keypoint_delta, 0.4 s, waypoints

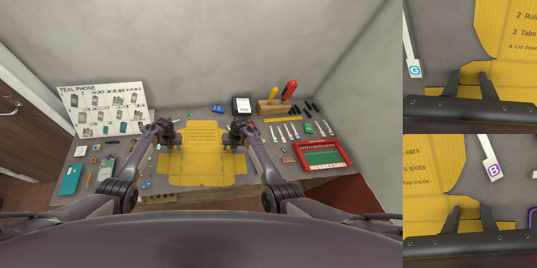R 151 797 415, -9 100 0, 100 9 -1, 36. L -146 797 416, 9 100 0, 100 -9 -1, 36. Base. Head 0 57. Camera 1612, 0 84 54, 100 0 0

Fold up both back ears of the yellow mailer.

R493475500498499499489501500 L507475500502499500511501500 B500500500 E501500
